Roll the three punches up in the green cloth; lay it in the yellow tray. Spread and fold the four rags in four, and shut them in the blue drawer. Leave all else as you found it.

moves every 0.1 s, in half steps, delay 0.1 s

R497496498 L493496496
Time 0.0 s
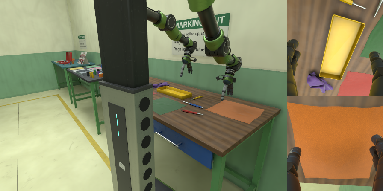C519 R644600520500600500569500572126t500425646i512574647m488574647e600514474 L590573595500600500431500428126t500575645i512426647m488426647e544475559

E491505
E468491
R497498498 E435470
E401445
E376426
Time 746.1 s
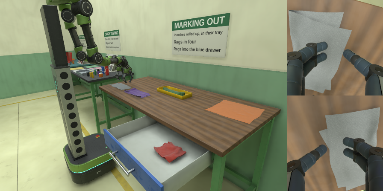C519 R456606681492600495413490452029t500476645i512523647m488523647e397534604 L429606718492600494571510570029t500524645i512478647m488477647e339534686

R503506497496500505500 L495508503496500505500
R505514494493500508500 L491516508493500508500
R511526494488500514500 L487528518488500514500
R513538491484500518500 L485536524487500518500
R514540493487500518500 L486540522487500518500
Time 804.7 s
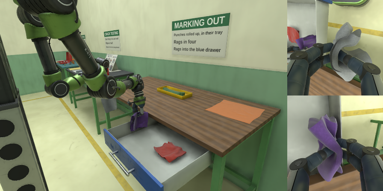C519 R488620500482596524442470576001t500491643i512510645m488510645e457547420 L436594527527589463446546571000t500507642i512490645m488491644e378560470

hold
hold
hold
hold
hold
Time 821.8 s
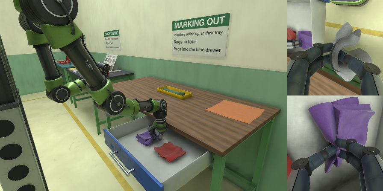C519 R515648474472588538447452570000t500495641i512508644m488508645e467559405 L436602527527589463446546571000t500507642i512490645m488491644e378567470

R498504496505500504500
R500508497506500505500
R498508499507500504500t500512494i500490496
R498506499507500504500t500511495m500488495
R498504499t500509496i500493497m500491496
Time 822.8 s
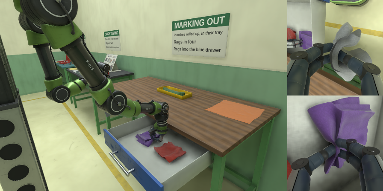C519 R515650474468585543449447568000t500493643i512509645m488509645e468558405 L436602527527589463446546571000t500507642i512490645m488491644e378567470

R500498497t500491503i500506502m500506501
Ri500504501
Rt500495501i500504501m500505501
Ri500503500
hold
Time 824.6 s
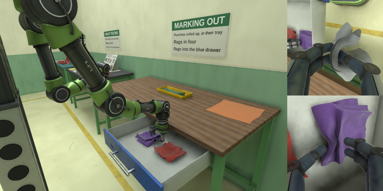C519 R517645471469585542449448568035t500473646i512526647m488526647e466560402 L436602527527589463446546571000t500507642i512490645m488491644e378567470

R491436508481500486500i500503500
R477440520478500483500t500496500i500504500m500504500
R462452531476500482500
R446466543476500482500
R437474551476500482500t500498500i500502500m500502500
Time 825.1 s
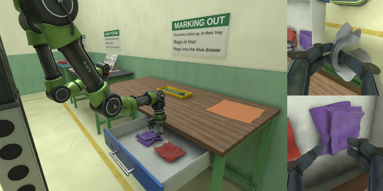C519 R513635474479593529444464574045t500468646i512530647m488530647e462560405 L436602527527589463446546571000t500507642i512490645m488491644e378567470

R438482550478500486500
R445486542482500487500
R462492528487500491500
hold
hold
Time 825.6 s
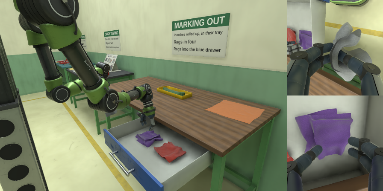C519 R503632482488598517441479578047t500467646i512532647m488532647e459558412 L436602527527589463446546571000t500507642i512490645m488491644e378567470

R497498497
hold
hold
R504506495t500501500i500499500m500499500
R509514492498500499500
R519530485495500496500t500505499i500497499m500496499
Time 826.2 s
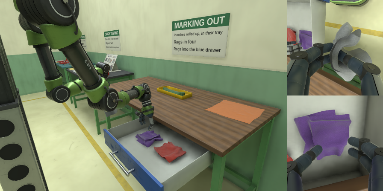C519 R503632482488598516441480578047t500467646i512532647m488531647e459558412 L436602527527589463446546571000t500507642i512490645m488491644e378567470

R526542480494500495500i500496500m500496500
R529550475492500493500t500505498i500496499m500496499
R528552477492500493500t500509498i500493499m500493499
R523548480492500493500t500501500i500499500m500499500
R516542488494500495500t500504500i500497500m500496500
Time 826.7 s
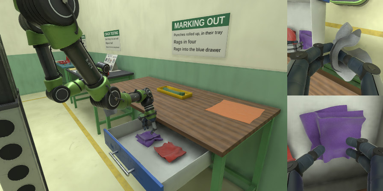C519 R508641479492599511441486579033t500476644i512526646m488525646e462556415 L436602527527589463446546571000t500507642i512490645m488491644e378567470

R509536492494500495500t500496502i500501501m500502501
R505534494t500497501
R503530497495500496500t500497501
R503528497495500496500m500501500
R501520498
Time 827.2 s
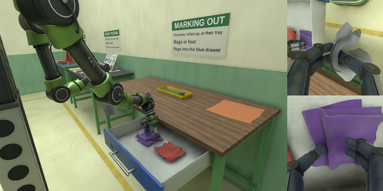C519 R510649478494600508440491580036t500473645i512526647m488526647e464553420 L436602527527589463446546571000t500507642i512490645m488491644e378567470

R500514497
R500508497498500499500
hold
hold
hold
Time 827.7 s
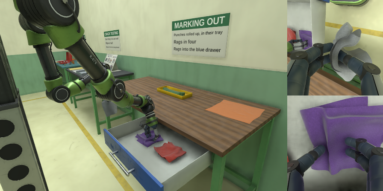C519 R510651478496600506440493580036t500473646i512526647m488526647e465551423 L436602527527589463446546571000t500507642i512490645m488491644e378567470

hold
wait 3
Rt500501500
R500498494t500505499i500496499m500496499
R501498493t500512497i500490498m500491498
R502500491t500519493i500485496m500485496
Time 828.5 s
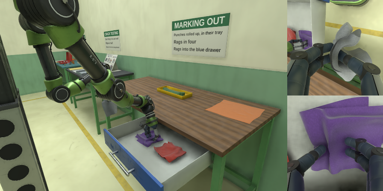C519 R510651477496600506440493580028t500477645i512523646m488523646e465551422 L436602527527589463446546571000t500507642i512490645m488491644e378567470

R504498493t500520492i500483495m500483495
R504498493t500516494i500486496m500486496
R504498493t500508498
R505498491t500505500i500494499m500494499
R505498491t500504500m500494499
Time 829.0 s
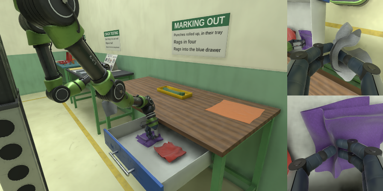C519 R511651476496600506440493580000t500494640i512510643m488511643e465552421 L436602527527589463446546571000t500507642i512490645m488491644e378567470

R504498493t500506498i500493498m500492498
R504498493t500507498i500492498
R504498493t500509497i500491497m500490497
R504498493t500511495i500489496m500489496
Rt500512494i500488495m500487495
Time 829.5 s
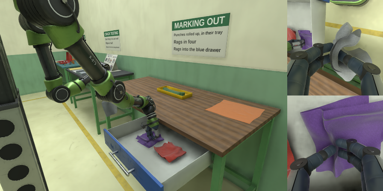C519 R512651475496600506440493580000t500494641i512509645m488510645e466552420 L436602527527589463446546571000t500507642i512490645m488491644e378567470

R501498493
Rt500513494i500488495
hold
R501500496
Ri500487494m500486494
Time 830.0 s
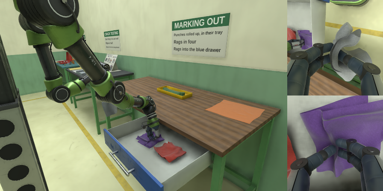C519 R512651474496600506440493580000t500494642i512509645m488510645e465553420 L436602527527589463446546571000t500507642i512490645m488491644e378567470

hold
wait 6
R500494497502500501500
R498488496503500503500
R500482494505500504500
R502478494507500504500
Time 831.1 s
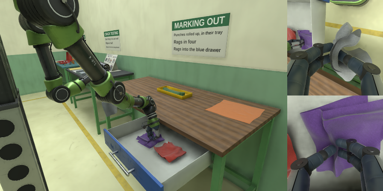C519 R513650474495600507440492580000t500494642i512509645m488510645e465554418 L436602527527589463446546571000t500507642i512490645m488491644e378567470

R504474493509500505500
R505474491509500505500
R505472491508500507500
R504474493509500508500
R505472491509500508500
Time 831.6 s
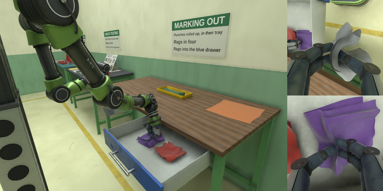C519 R513646473491599512441485579000t500494642i512509645m488510645e464557412 L436602527527589463446546571000t500507642i512490645m488491644e378567470

R504474490510500506500
R502476491509500505500
R502480494
R501488496503500503500
hold
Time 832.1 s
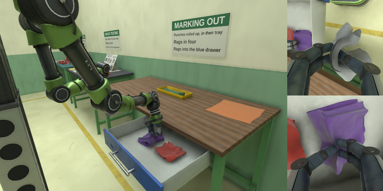C519 R514641472487598517441479578000t500494642i512509645m488510645e463559408 L436602527527589463446546571000t500507642i512490645m488491644e378567470

hold
hold
hold
R501500496
R501504493
R505508488
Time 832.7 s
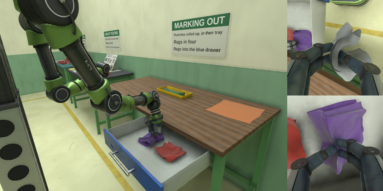C519 R514641472487598517441478578000t500494642i512509645m488510645e463559408 L436602527527589463446546571000t500507642i512490645m488491644e378567470

R505512485
R507514485
R506514487
R506516487
R506516487498500499500
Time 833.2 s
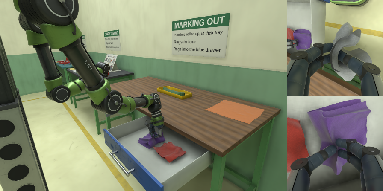C519 R516644469487598517441478578000t500494642i512509645m488510645e463559407 L436602527527589463446546571000t500507642i512490645m488491644e378567470

R506518487
R505518488497500497500
R504518490497500497500
R502518491497500497500
R501516493497500497500
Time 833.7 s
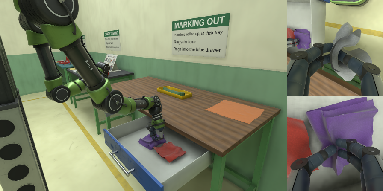C519 R517648467488598516441480578000t500494642i512509645m488510645e464558408 L436602527527589463446546571000t500507642i512490645m488491644e378567470

R501514496
hold
R500504497
hold
hold
